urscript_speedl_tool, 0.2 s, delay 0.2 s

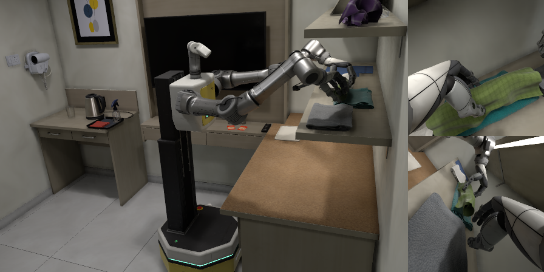R 528 419 1428, 60 80 2, 47 -38 80, 40, tips 14 22 134, 25 78 135, 6 78 136, -11 79 131. L 623 426 1628, 16 92 -34, -89 29 36, 40, tips 12 -12 134, 26 -68 136, 7 -69 136, -11 -69 132. Base. Camera 887, -2 36 93, 100 7 0

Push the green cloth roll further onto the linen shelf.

speedl(in_tool([0.000, 0.000, 0.000, 0.00, 0.00, 0.00]), a=5) # right
rq_move(158) # right
set_thumb([0.000, 0.000, 0.000]) # right
set_index([0.000, 0.000, 0.000]) # right
set_middle([0.000, 0.000, 0.000]) # right
set_ring([0.000, 0.000, 0.000]) # right
speedl(in_tool([-0.004, 0.028, -0.002, 0.15, 0.02, 0.03]), a=5) # left
rq_move(194) # left
set_thumb([0.000, 0.000, 0.000]) # left
set_index([0.000, 0.000, 0.000]) # left
set_middle([0.000, 0.000, 0.000]) # left
set_ring([0.000, 0.000, 0.000]) # left
set_base([0.000, 0.000, 0.00])
